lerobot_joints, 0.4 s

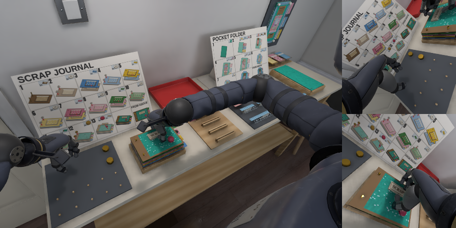R joints 77 20 -88 111 41 -92 88, 501 7 69, 0 0 -100, 100 2 0, 22, tips 17 21 106, 17 72 108, 6 44 74, -10 40 66, -22 39 60. L joints 44 70 -41 112 78 -62 0, 508 300 95, 0 0 -100, -82 57 0, 36, tips 15 -21 125, 24 -72 126, 7 -73 125, -10 -40 66, -21 -39 59. Torso joints 604. Base. Camera 106 206 598, 61 -39 -69, -50 -86 6
{"right_j1.pos": 77.4, "right_j2.pos": 20.1, "right_j3.pos": -87.5, "right_j4.pos": 111.0, "right_j5.pos": 41.3, "right_j6.pos": -91.6, "right_j7.pos": 88.1, "right_grip.pos": 22, "right_thumb_x.pos": 16.6, "right_thumb_y.pos": 21.3, "right_thumb_z.pos": 106.5, "right_index_x.pos": 16.6, "right_index_y.pos": 72.0, "right_index_z.pos": 107.9, "right_middle_x.pos": 6.2, "right_middle_y.pos": 43.7, "right_middle_z.pos": 74.0, "right_ring_x.pos": -9.9, "right_ring_y.pos": 39.9, "right_ring_z.pos": 65.8, "right_little_x.pos": -21.6, "right_little_y.pos": 39.1, "right_little_z.pos": 59.5, "left_j1.pos": 43.9, "left_j2.pos": 69.8, "left_j3.pos": -41.3, "left_j4.pos": 112.0, "left_j5.pos": 78.2, "left_j6.pos": -62.5, "left_j7.pos": 0.3, "left_grip.pos": 38, "left_thumb_x.pos": 15.0, "left_thumb_y.pos": -21.0, "left_thumb_z.pos": 124.7, "left_index_x.pos": 23.9, "left_index_y.pos": -72.4, "left_index_z.pos": 125.5, "left_middle_x.pos": 6.5, "left_middle_y.pos": -72.5, "left_middle_z.pos": 125.3, "left_ring_x.pos": -9.8, "left_ring_y.pos": -40.4, "left_ring_z.pos": 65.8, "left_little_x.pos": -21.3, "left_little_y.pos": -38.7, "left_little_z.pos": 59.4, "t1.pos": 603.7, "forward.pos": 0.0, "left.pos": 0.0, "turn_left.pos": 0.0}

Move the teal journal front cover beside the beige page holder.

{"right_j1.pos": 76.7, "right_j2.pos": 20.1, "right_j3.pos": -88.0, "right_j4.pos": 110.7, "right_j5.pos": 40.5, "right_j6.pos": -91.1, "right_j7.pos": 88.3, "right_grip.pos": 23, "right_thumb_x.pos": 16.1, "right_thumb_y.pos": 20.9, "right_thumb_z.pos": 106.7, "right_index_x.pos": 16.1, "right_index_y.pos": 72.6, "right_index_z.pos": 107.5, "right_middle_x.pos": 6.2, "right_middle_y.pos": 44.0, "right_middle_z.pos": 74.0, "right_ring_x.pos": -9.9, "right_ring_y.pos": 39.9, "right_ring_z.pos": 65.8, "right_little_x.pos": -21.4, "right_little_y.pos": 39.1, "right_little_z.pos": 59.6, "left_j1.pos": 43.9, "left_j2.pos": 69.8, "left_j3.pos": -41.3, "left_j4.pos": 112.0, "left_j5.pos": 78.2, "left_j6.pos": -62.5, "left_j7.pos": 0.3, "left_grip.pos": 38, "left_thumb_x.pos": 15.1, "left_thumb_y.pos": -20.6, "left_thumb_z.pos": 124.6, "left_index_x.pos": 23.9, "left_index_y.pos": -72.5, "left_index_z.pos": 125.5, "left_middle_x.pos": 6.5, "left_middle_y.pos": -72.6, "left_middle_z.pos": 125.2, "left_ring_x.pos": -9.9, "left_ring_y.pos": -40.4, "left_ring_z.pos": 65.7, "left_little_x.pos": -20.6, "left_little_y.pos": -38.9, "left_little_z.pos": 58.8, "t1.pos": 603.7, "forward.pos": 0.0, "left.pos": 0.0, "turn_left.pos": 0.0}
